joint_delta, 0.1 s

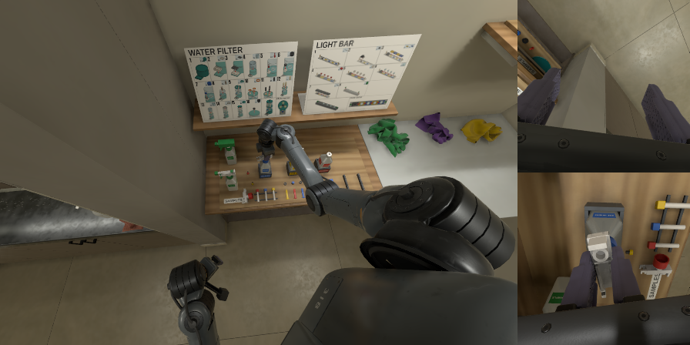R joints 17 11 27 68 -40 -88 -47, 485 -443 1055, 0 0 -100, -85 53 0, 21. L joints -10 7 -31 120 3 -107 29, 310 91 1148, 0 0 -100, 0 100 0, 94. Torso joints 774. Base. Head -50 65. Camera 199 -47 1885, 28 -33 -90, -77 -64 0

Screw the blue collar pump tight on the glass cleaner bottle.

R496496496503543502547491 B500500500
